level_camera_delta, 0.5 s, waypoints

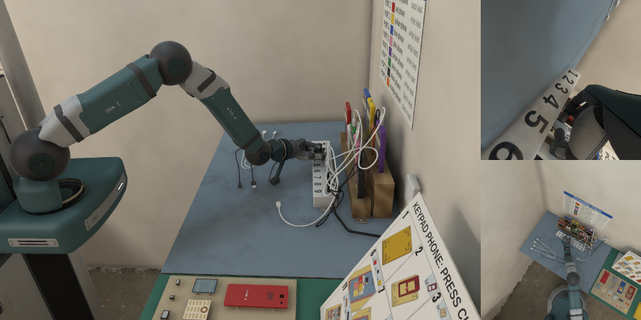R 209 555 1047, 96 23 -16, 15 6 99, 3, tips 15 33 107, 18 58 109, 7 45 62. Base. Camera 606, -5 46 89, 99 11 0

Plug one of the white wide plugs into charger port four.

R501507498501502507497t505519489i504479485m500500500 B500500500
